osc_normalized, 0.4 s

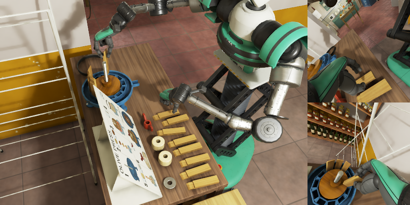R 585 -261 229, 5 13 -99, 81 -58 -3, 10, tips 15 34 124, 24 58 126, 6 59 126, -10 42 56, -22 41 51. L 385 6 49, 0 0 -100, 15 99 0, 35, tips 15 -22 124, 24 -71 125, 6 -72 125, -10 -40 66, -21 -39 59. Base. Camera 877 710 1018, -33 -59 -74, -88 47 2

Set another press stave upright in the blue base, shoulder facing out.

[0.240, -0.074, -0.042, -0.108, 0.083, -0.657, 1.00, 0.000, 0.000, 0.000, 0.000, 0.000, 0.000, 0.000, 0.000, 0.000, 0.000, 0.000, 0.000, 0.000, 0.000, 0.000, 0.000, 0.000, 0.000, 0.000, 0.000, 0.000, 0.28, 0.000, 0.000, 0.000, 0.000, 0.000, 0.000, 0.000, 0.000, 0.000, 0.000, 0.000, 0.000, 0.000, 0.000, 0.000, 0.000, 0.000, 0.000]
